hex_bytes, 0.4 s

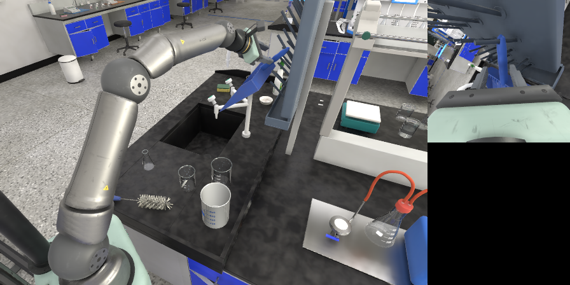R 195 304 865, 76 45 48, 21 53 -82, 49. Base. Camera 844, 0 64 77, 100 0 0

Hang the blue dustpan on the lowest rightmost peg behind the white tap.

7A27C14E38008008008E1800800800
